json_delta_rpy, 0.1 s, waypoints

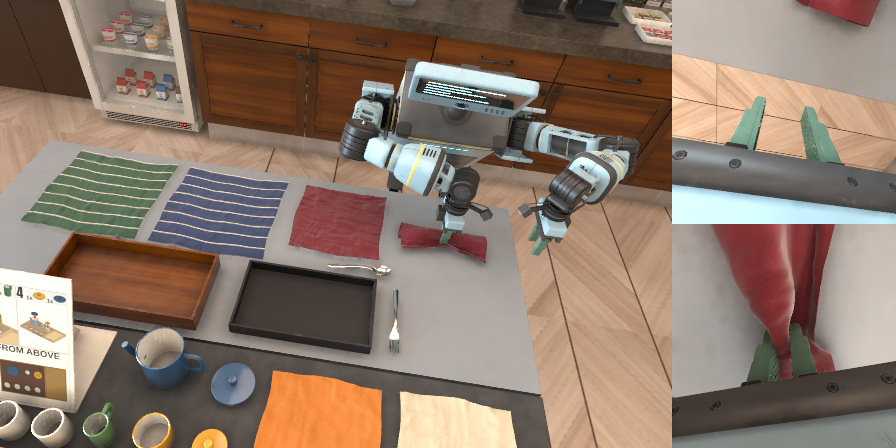R 532 6 17, 0 -1 -100, 100 1 0, 14. L 591 229 107, -1 1 -100, -100 0 1, 40. Base. Camera 1478 -282 1010, -69 -2 -73, -12 99 9

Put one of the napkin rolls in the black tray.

{"right": {"position": {"x": 0.0, "y": 0.0, "z": 3.1}, "rotation": {"roll": 0.2, "pitch": 0.5, "yaw": -0.5}, "grip": 0.07}, "left": {"position": {"x": 0.0, "y": 0.3, "z": 0.1}, "rotation": {"roll": 0.0, "pitch": 0.2, "yaw": 0.0}}, "base": {"forward": 0.2, "left": 0.0, "turn_left": 0.0}}
